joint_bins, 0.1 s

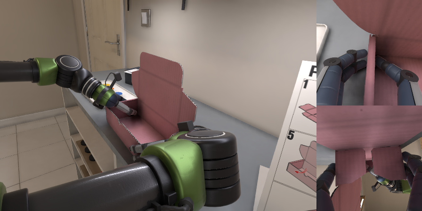R joints 2 -2 84 65 -47 170, 513 -46 36, 2 85 -53, -100 2 0, 119, tips 0 -70 145, 12 66 147, -12 66 147. L joints 6 -10 92 60 -57 38, 558 174 23, 78 -4 -62, -5 -100 0, 10, tips 0 16 143, 12 -12 145, -12 -12 146. Torso joints 747. Base. Camera 277 -332 313, 56 71 -42, 80 -60 5

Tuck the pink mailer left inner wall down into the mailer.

128 128 128 128 128 128 237 128 128 128 128 128 128 128 128 128 128 129 130 125 125 132 62 128 128 129 128 126 129 128 125 128 128 128 128 128
